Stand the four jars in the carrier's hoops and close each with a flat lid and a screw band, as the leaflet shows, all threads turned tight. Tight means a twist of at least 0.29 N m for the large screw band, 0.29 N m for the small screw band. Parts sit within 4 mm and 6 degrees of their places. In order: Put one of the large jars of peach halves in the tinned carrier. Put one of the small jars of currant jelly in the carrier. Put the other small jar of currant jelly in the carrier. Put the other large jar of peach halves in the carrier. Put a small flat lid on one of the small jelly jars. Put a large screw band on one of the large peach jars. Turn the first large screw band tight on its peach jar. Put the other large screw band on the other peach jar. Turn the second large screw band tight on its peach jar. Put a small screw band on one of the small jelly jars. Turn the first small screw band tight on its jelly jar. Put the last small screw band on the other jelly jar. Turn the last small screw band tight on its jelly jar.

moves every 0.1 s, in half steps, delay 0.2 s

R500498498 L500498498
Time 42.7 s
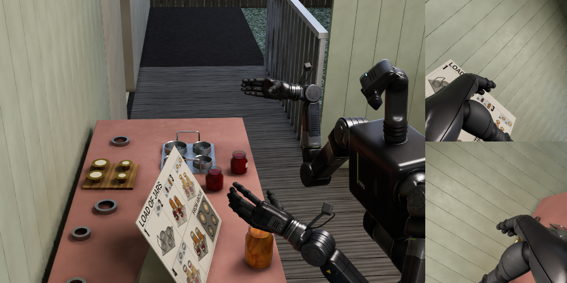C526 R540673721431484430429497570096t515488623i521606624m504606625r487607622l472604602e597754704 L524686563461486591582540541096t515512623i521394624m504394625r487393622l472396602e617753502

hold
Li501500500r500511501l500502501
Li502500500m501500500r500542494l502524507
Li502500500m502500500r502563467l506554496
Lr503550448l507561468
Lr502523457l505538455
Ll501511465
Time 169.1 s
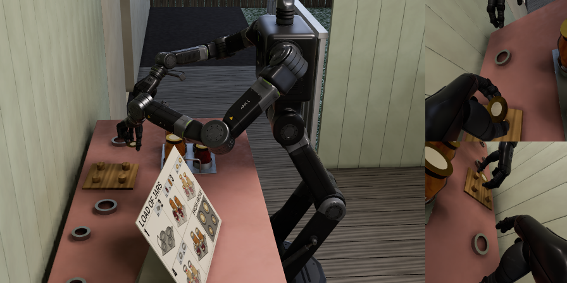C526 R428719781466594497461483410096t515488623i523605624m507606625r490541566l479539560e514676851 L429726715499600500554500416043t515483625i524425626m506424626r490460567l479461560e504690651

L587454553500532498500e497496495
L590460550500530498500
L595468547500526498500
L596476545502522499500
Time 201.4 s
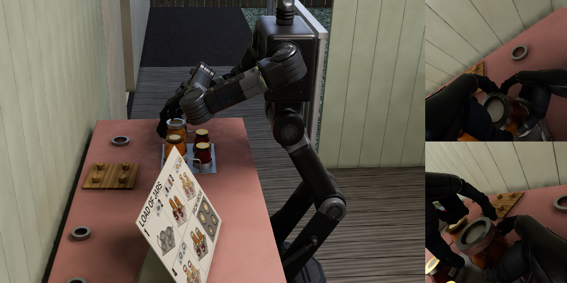C526 R464733752537541417409500459070t515510625i524596625m506594625r489542556l478541551e536704838 L465720750500600500598500522074t515497625i524409626m506407626r490460566l478460559e487674676

Lt501488500i499504500m500508499r500500499l501500499
L504498499500504500500t502471497i499514500m500517498r500500497l501500497
L502498499500504500500t503461492i499520499m499522496
L502498499500514500500t502463492m500522496r500500497
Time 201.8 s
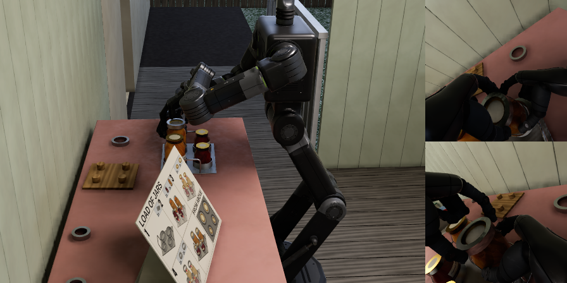C526 R464733752537541417409500459070t515510625i524596625m506594625r489542556l478541551e537704838 L465720750500600500598500520065t515490625i523412626m506408626r490460565l479460559e487674676

L502498499500526500500t502460489i498522497m500526495r500500497l501500498
L503498497500542500500l501499498
L503498497500560500500r500500497l500499498e497474446
L502498499500578500500t502460490i498519498m501524496l500500498
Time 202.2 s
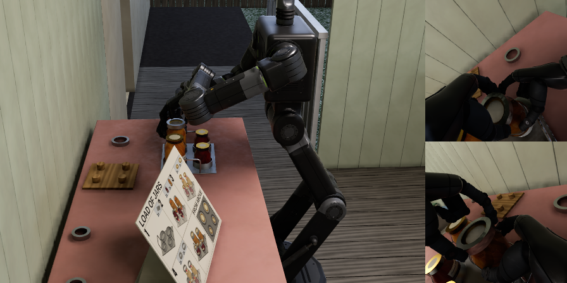C526 R464733752537541417409500459070t515510625i524596625m506595625r489542556l478541551e536704838 L465721750500600500600500502062t516489625i524415626m505410625r490460561l479460555e486673671

L500498498502590500500t501464492i498516498m501521496r500499497l500500498e501458424
L500498498502594500500t501469494i498513499m501518497l500499498
L499498498502596500500t500473496i498509500m501514498l500499498
L498498500502596500500t500477497i499506500m501511499r499499499e498444458
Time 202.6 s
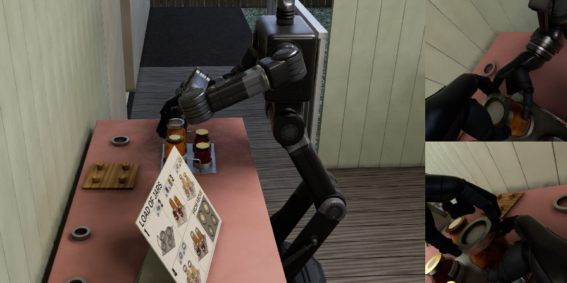C526 R464734752537541417408500460070t515510625i524596625m506595625r489542556l478541551e536704838 L466721749501600499583499445062t516492625i524417625m505412625r490459558l479459553e486665657

L498500501502594500500t499479498i499505500m501509499l500499499e488426481
L496500501502582500500t498478498r500499499
L495498503504572501500t498469495i499507499m501511498r500499499
L495498503504568501500t498460492i499511499m501514498r500498499
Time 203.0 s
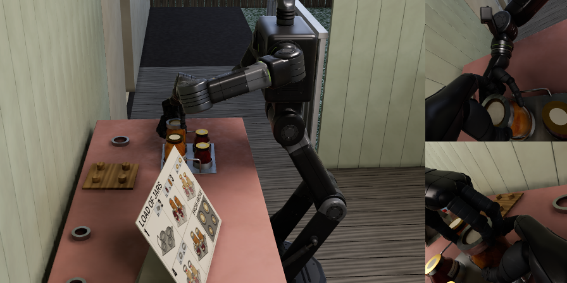C526 R464733752537541416408500460070t515510625i524596625m506595625r489542556l478541551e537704838 L466721749500600498533498406064t517494624i524417626m506413625r490458557l478458551e485652652

L495500505502570500500t498457491i498512499m501515497e500530516
L494500507502574500500t497460492e504562526
Rt503529495i499482501 L496500507504564499500t496463493i498511499e503556528
L498500508504536499500t495466494i498510499m501513498e501532521
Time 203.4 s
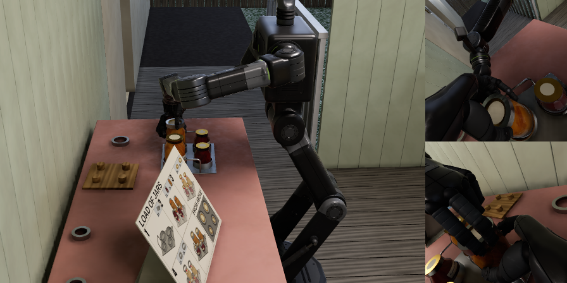C526 R464733752536541416408500460070t515510625i524597625m506595625r489542556l478541551e536704838 L466721749500600498492498400063t518493624i525418625m506413625r490457556l478458551e484652654

L500500508t499468495i498511499m500514498
Rt502530495i499481501 Lt498470496i498509499m499512498
Lt498471496
Rt502529495i499482501 Lt497477499i499506500m500508499
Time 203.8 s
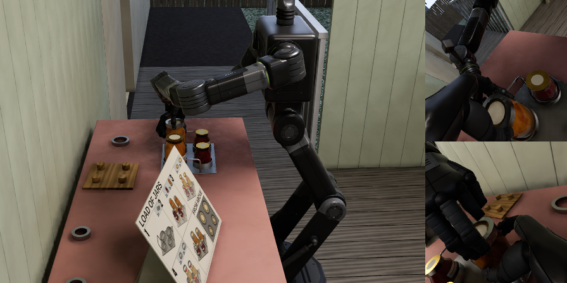C526 R464733752536541416408500460070t515510625i523597625m506595625r489542556l478541551e536704838 L466721748500600498470498405063t520494624i525418625m506414625r490457556l478458551e484658657

L498500508504498501500t498491500i500502500m501503500
Rt502528495m501484498 Lt499500500i500499500m501499500
L500500506504496499500t499500500i500498500m500498500
L501500502502494499500t497499500i500497500m500496500
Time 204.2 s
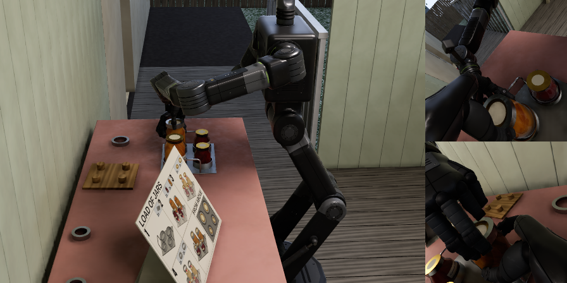C526 R464733752536541416408500460070t515510625i523597625m506595625r489542556l478541551e536704838 L465721749500600499470499405065t522497624i525419626m506415625r490457556l478458551e484658657

R505500495 L503498503502486500500t497498500i500497500m500496500
L503498503502476500500t496500500i500494500m500495500r500501501l500500501
Rt502527496i499484501m500485499 L503498503500458500500t494503500i499489500m500491500r500502503l500502503
L504498501500442500500t493502500m500494500r500503505l501503504
